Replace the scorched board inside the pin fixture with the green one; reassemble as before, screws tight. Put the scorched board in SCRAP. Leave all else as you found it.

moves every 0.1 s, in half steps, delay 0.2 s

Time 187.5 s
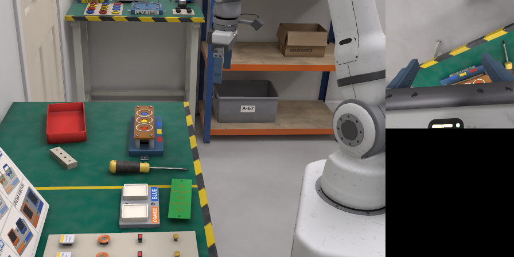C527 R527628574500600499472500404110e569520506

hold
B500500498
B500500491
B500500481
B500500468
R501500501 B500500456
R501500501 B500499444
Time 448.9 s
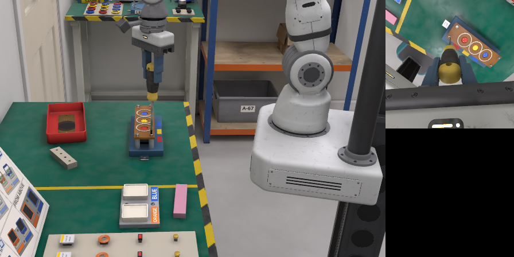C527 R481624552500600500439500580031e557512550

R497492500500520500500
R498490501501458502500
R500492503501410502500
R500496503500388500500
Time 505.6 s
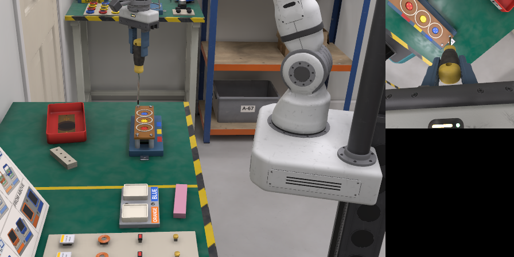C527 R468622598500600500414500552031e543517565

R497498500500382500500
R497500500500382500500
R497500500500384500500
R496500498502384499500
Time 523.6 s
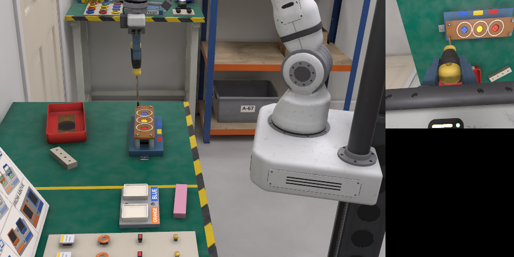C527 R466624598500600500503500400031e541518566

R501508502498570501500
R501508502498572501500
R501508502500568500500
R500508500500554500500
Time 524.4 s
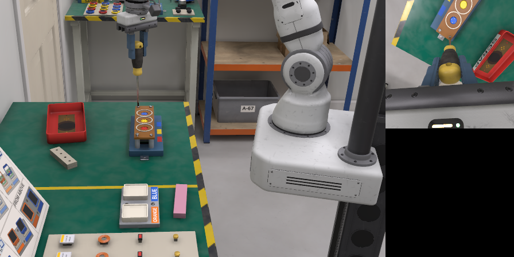C527 R467624598500600500426500433031e541518566

R500508500500528500500
R500508500500528500500
R498500501500494500500
hold
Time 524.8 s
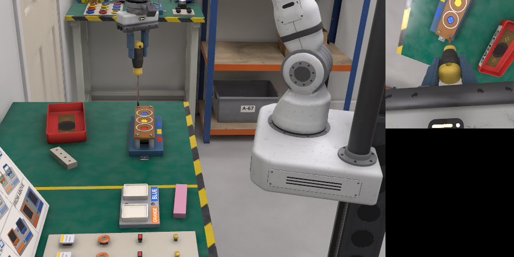C527 R467624598500600500416500446031e541518566

hold
hold
hold
R500492500
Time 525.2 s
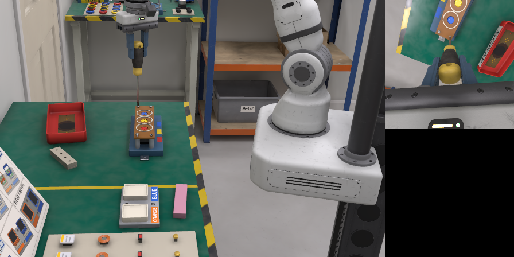C527 R467624598500600500417500444031e541518566

R500482497500498500500
R503472490500482500500
R503470480500458500500
R504480465500428500500
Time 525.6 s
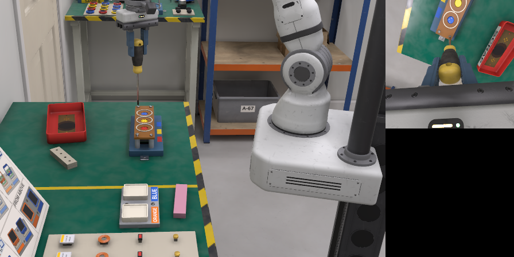C527 R467622598500600500418500442031e542518565

R504494452500402500500
R505500446500390500500
R505500446500388500500
R506500448500388500500
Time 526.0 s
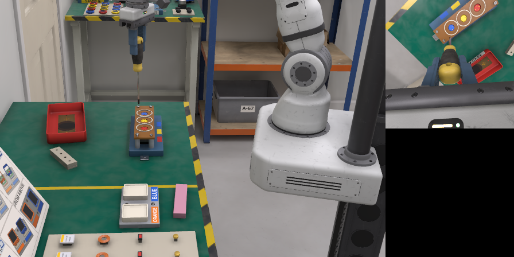C527 R468619590500600500464500407031e545516562

R506498448501386502500
R505498446501386502500
R505500446500388500500
R505500446502388499500
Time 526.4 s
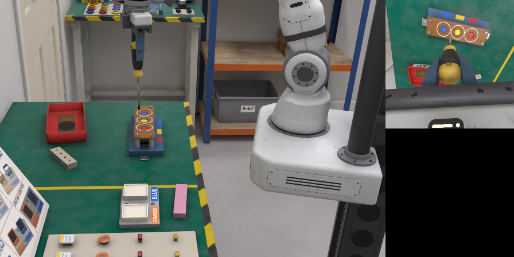C527 R469619579499600500545500411031e548515558

R505500446500386500500
R506498448500386500500
R506500448500388500500
R505500446500388500500
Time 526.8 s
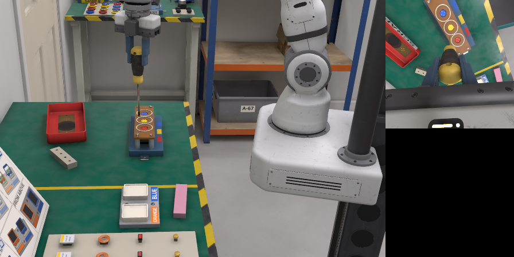C527 R470619567500600500596500473031e550514554

R505498446500386500500
R506498448500386500500
R506502451500388500500
R503510468500396500500
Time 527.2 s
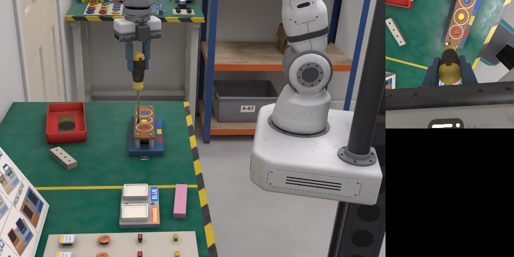C527 R471619556500600500584500554031e552513551

R500516487500408500500
R500512497500444500500
R500502500500480500500
R500498500
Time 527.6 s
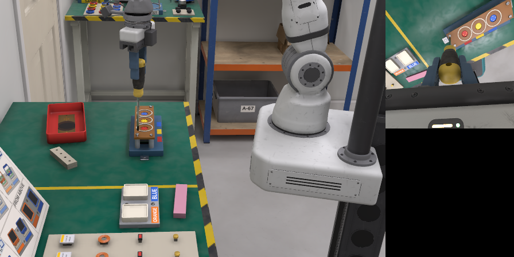C527 R471621550500600500529500596031e551513550

hold
R500500500
R500506500
R500512500
R498514501
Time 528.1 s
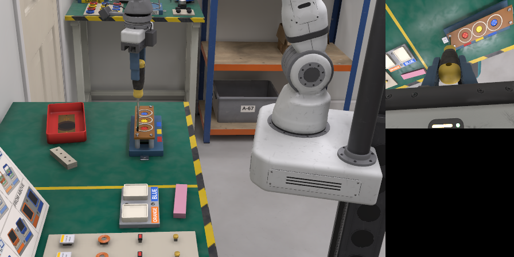C527 R471621550500600500525500597031e551513550

R500510500500508500500
R499506498498548501500
R499506498498594501500
R496506498497616500500
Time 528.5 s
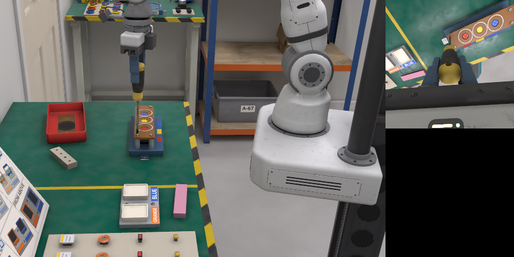C527 R471623550500600500528500596031e550514550

R496506498498622501500
R496506498500622500500
R494506499500622500500
R496506501497622500500
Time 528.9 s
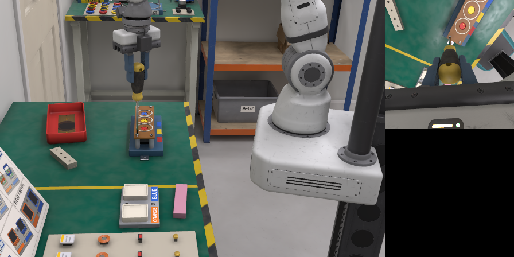C527 R471623550500600500586500550031e550514549

R497506502498624501500
R497506502498624501500
R497506502498622501500
R498506504498622501500
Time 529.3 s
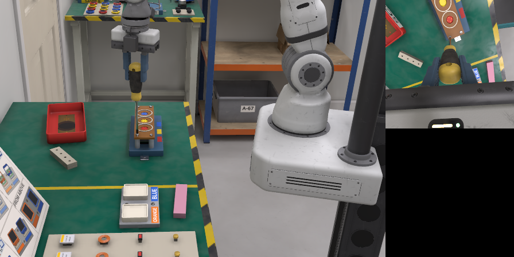C527 R470623550500600500593500464031e549514549

R498506504498622501500
R500504503500622500500
R500504503499622498500
R501504504498622501500
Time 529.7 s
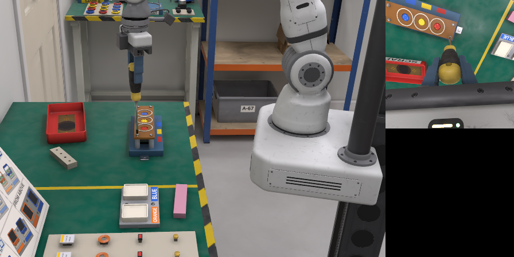C527 R470624551500600500531500405031e549514550

R502504503498622501500
R504504502500622500500
R503504500500622500500
R503504500498622501500
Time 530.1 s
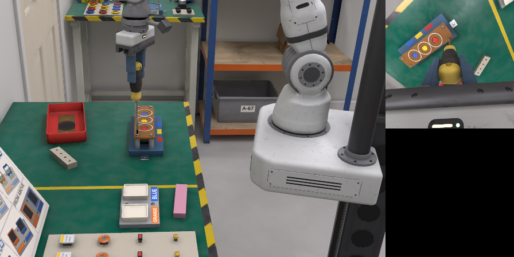C527 R470624551500600500445500416031e549514550

R503504500498622501500
R504504499498622501500
R503504498500622500500
R502504496500622500500
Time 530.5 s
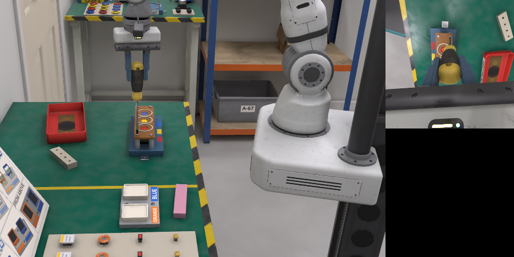C527 R471624551500600500401500490031e549514550

R502504496497622500500
R502504496498622501500
R502502496498614501500
R500496497500572500500
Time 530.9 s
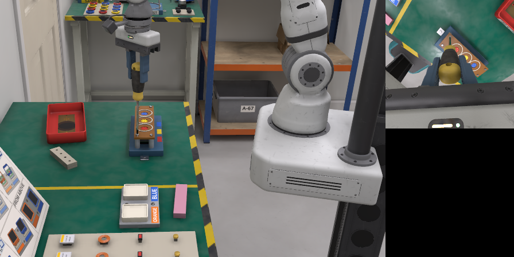C527 R471624551500600500430500571031e550514550

R499490498500520500500
R498488501500458500500
R500492503500410500500
R501496504500388500500
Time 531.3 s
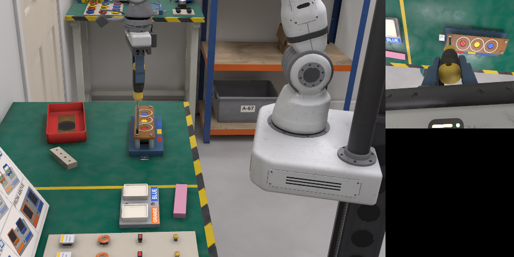C527 R471623550500600500474500597031e550514550

R500498503500384500500
R498500501500384500500
R497500502502384499500
R497500502502384499500
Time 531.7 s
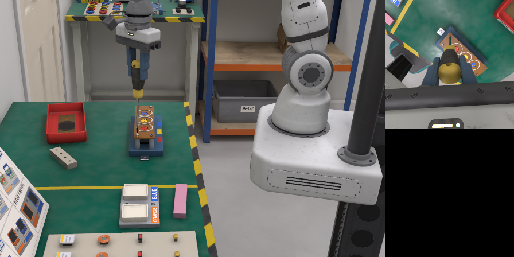C527 R471622551500600500416500554031e551513550

R496500501500384500500
R496500501500384500500
R497498500501382502500
R498498497501382502500
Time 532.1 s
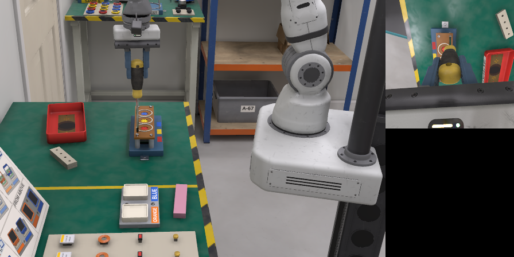C527 R470622551500600500404500472031e550514550

R498500497500384500500
R496500498502384499500
R498500497502384499500
R500500497500382500500
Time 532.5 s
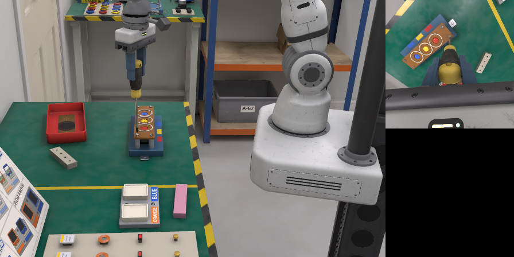C527 R470622551500600500459500409031e550514550

R502500496500382500500
R502500496501384502500
R502498496501384502500
R503498498502384499500
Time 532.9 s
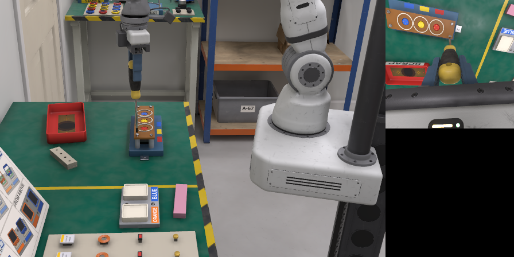C527 R469622550500600500542500409031e549514550

R502500499502384499500
R502502499500384500500
R504504499500390500500
R503508500501430502500
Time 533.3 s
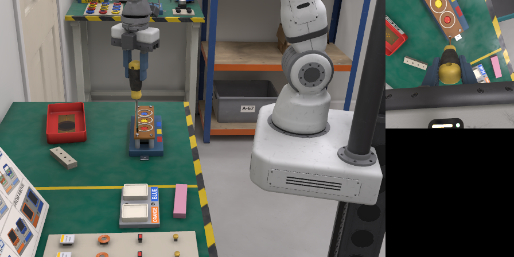C527 R470622550500600500596500473031e549514549

R502512499501474502500
R500508500500496500500
R500504500
hold
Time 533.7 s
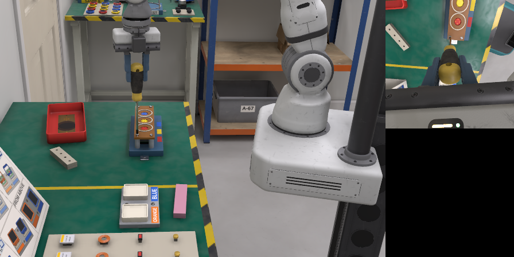C527 R470624550500600500597500525031e549514549

hold
R498504501500548500500
R496506501498596501500
R497506502498618501500
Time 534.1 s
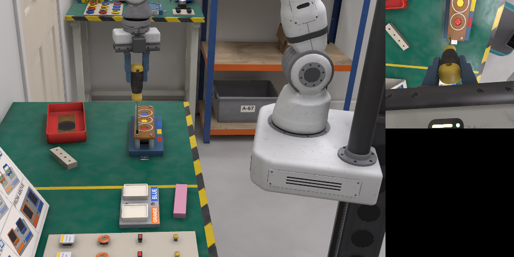C527 R470624550500600500598500522031e549514549

R497506502498620501500
R497506502498618501500
R497506502499618498500
R498506504497620500500
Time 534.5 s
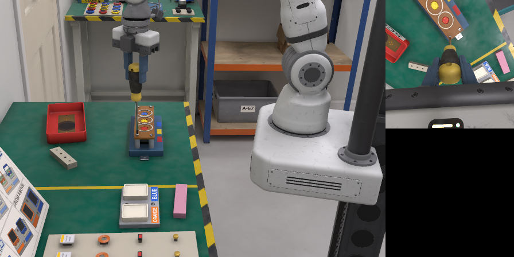C527 R470624550500600500582500442031e549514550

R501506504498620501500
R502506503498618501500
R501506502500618500500
R501506502499620498500
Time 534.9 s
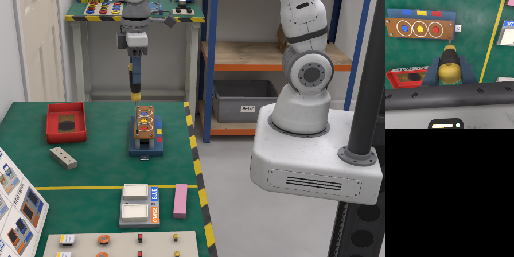C527 R470624551500600500510500400031e549514550

R502506503497620500500
R504506502498620501500
R503506500500618500500
R503506500500618500500
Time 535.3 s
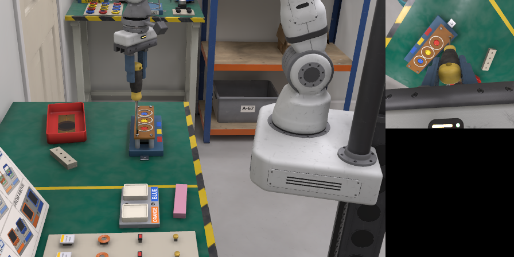C527 R470624551500600500431500428031e549514550

R504506499498620501500
R504506499498620501500
R503506498500618500500
R502506496499618498500
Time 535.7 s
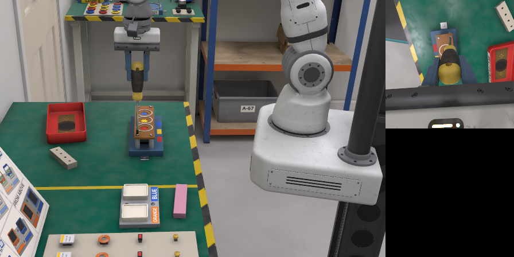C527 R471624551500600500400500506031e549514550

R502506496498620501500
R502506496498620501500
R500506497498610501500
R500498497499570498500
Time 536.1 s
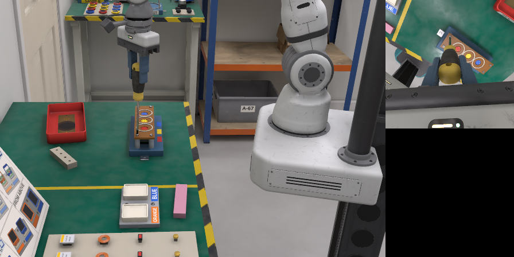C527 R472624551500600500439500579031e550514550

R500492500500520500500
R500490500500460500500
R500492503500412500500
R498496504500388500500
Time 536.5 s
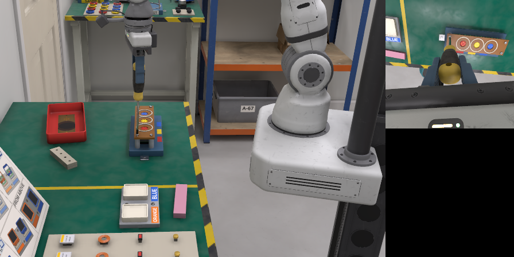C527 R471623550500600500471500596031e550514550

R498500504500384500500
R500500503500384500500
R498500501502384499500
R497498502502382499500
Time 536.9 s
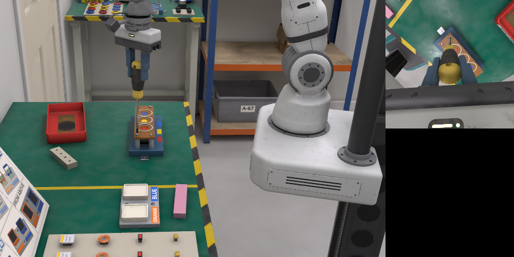C527 R471623551500600500411500545031e550513550

R496500501500382500500
R497500500500384500500
R497500500501384502500
R496498498501384502500
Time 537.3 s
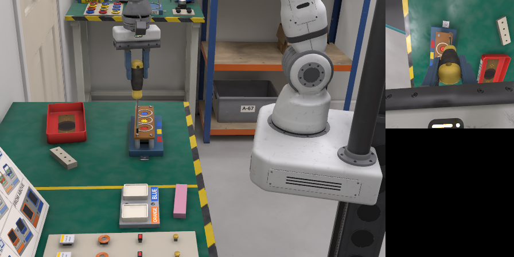C527 R470623551500600500408500461031e550514550

R496498498500384500500
R498500497502382499500
R498500497502382499500
R500500497500384500500
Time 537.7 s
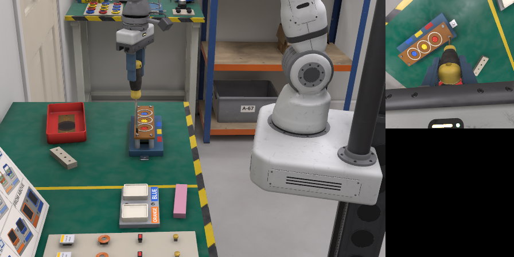C527 R470622551500600500469500405031e549514550

R500500497500384500500
R502500496501384502500
R502500496501384502500
R502498496502382499500
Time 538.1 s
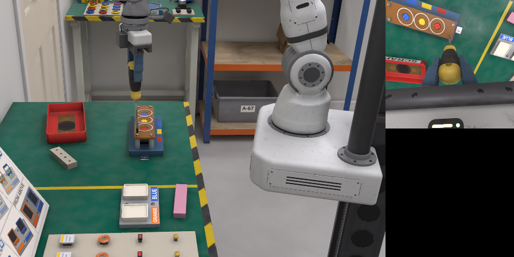C527 R470623550500600500552500414031e549514550

R502500499502382499500
R503502498500384500500
R504504499500392500500
R503508500501432502500
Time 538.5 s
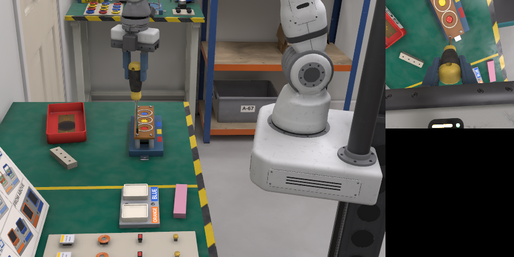C527 R470623550500600500599500484031e549514549

R500512500500474500500
hold
hold
R500506500498548501500
